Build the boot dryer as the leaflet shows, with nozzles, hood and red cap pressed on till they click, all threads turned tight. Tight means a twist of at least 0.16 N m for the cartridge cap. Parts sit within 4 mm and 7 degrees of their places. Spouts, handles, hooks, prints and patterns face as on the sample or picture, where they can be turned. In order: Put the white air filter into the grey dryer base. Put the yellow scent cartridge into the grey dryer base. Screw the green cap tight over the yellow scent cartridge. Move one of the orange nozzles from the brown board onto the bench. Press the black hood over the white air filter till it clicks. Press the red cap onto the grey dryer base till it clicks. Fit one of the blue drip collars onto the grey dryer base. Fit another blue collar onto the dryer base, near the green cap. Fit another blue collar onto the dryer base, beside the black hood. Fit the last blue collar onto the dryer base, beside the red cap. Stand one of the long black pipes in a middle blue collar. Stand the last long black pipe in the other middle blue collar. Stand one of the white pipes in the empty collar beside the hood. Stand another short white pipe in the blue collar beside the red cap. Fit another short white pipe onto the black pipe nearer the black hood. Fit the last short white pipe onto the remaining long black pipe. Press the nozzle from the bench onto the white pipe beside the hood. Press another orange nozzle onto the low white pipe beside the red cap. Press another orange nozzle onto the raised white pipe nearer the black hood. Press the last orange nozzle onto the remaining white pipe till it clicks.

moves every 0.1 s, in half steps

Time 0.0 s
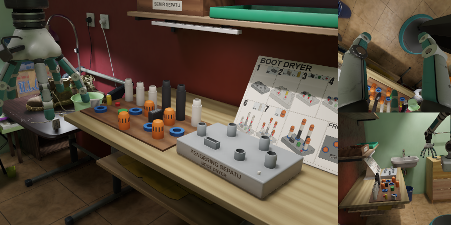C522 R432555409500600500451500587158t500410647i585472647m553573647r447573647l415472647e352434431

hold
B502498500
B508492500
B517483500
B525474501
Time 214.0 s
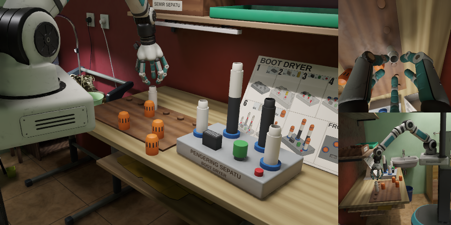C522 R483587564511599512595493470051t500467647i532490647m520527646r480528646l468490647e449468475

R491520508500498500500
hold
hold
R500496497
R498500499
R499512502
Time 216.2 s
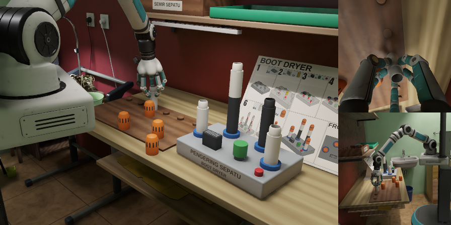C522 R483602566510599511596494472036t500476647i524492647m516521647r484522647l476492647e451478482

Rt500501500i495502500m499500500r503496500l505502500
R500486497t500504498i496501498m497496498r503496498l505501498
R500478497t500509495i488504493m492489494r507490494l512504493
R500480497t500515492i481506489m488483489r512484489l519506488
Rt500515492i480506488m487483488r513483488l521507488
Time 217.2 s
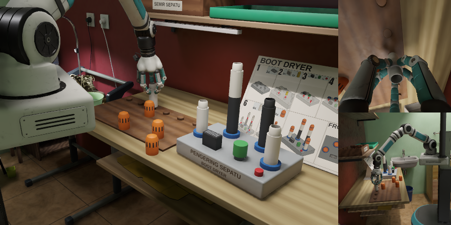C522 R483599566510599511596494472032t500478646i522493646m515519646r486520646l478493646e451476481

R514484478501502498500
R527472460504502498500
R540458443505504496500
R553448430504504495500
R558446426504504495500
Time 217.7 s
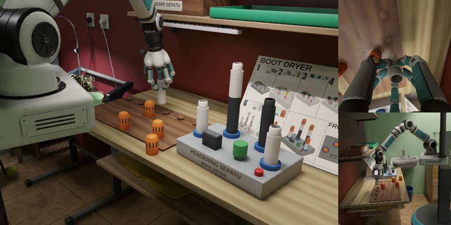C522 R493589553513598514595492469032t500478646i522493646m515519646r486520646l478493646e453466472

R559446427504504495500
R559446427504504495500
R559446427504504495500
R561444426502504497500
R561444426502504497500i482507490m487485490r511482489
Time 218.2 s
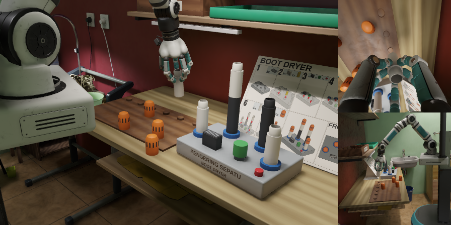C522 R509575534517597517593490465032t500478646i522493646m515519646r486520646l478493646e455454456

R559446427504504495500
R561446428504504495500
R562446427502504497500
R562446427502506497500
R561446428502504497500
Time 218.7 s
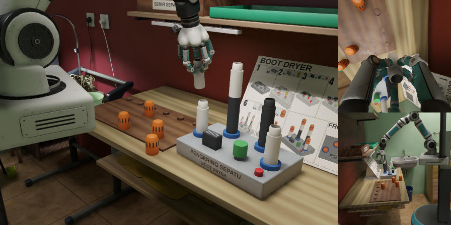C522 R526561516521596519591488461032t500478646i522493646m514520646r485520646l478492646e456446442

R561446428502504497500
R564448428502504497500
R565450429502504497500
R567450430502504497500
R567452428501506498500
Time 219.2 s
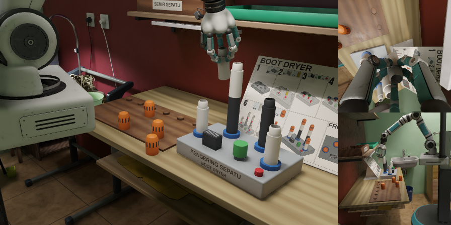C522 R544548497523595521590487458032t500478646i522493646m514520646r485520646l478492646e456442431

R569454427500506500500
R569466424498506503500
R568478419495508506500
R560490413493512510500
R551502406489514512500i481506490m488484490l519508489
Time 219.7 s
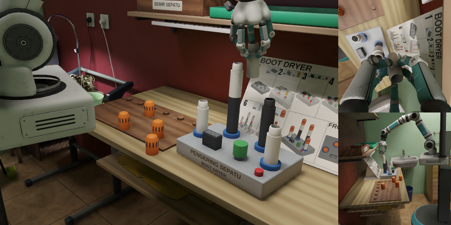C522 R562542476519597516587491451032t500478646i522493646m514520646r485520646l478493646e462444426

R541512406488514513500
R534524408486514515500
R526528422488514513500
R518530446491510508500
R507522470
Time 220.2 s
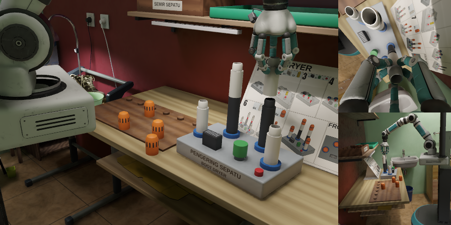C522 R569549456509599505582495443032t500478646i522493646m515520646r485520646l478493646e472449424

R500510487499502502500
hold
hold
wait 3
R497498500
hold
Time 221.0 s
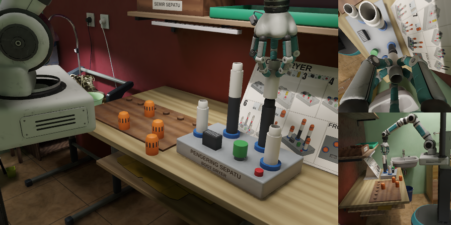C522 R569550456509599505582495442032t500478646i522493646m515520646r485520646l478493646e473449424

hold
hold
R500506500498500499500
R503514502
R502524501498500499500
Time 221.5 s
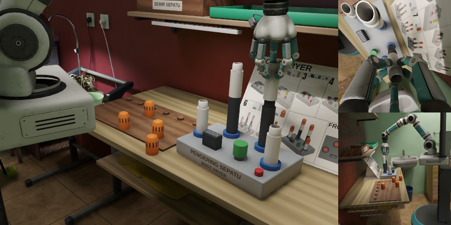C522 R569551456509599504582494442032t500478646i522493646m515520646r485520646l478493646e474450425

R500528500
R497528498
R497528498t500514493i482505490r513483488l520509488
R497522498
hold
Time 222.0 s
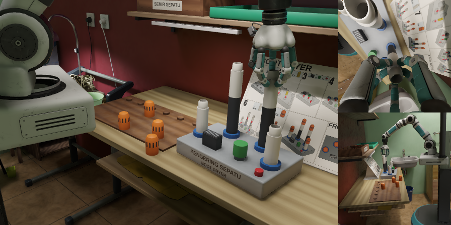C522 R569557457510599503581494442031t500478646i522493646m515519646r486520646l478493646e476451425

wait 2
R498502499t500510495i486505493m490488493r509486492l515506492
R498498499t500504499i495502498m497496498r503495498l505502498
Rt500499500i501500500m501500500r500501500l499500500
hold
Rm500500499r500500499
Rt500499500i500499500l499500500
Rt500497500i502499500m501502500r498502500l497499500
R498496499t500491500i507498500m504506500r495505500l493497500
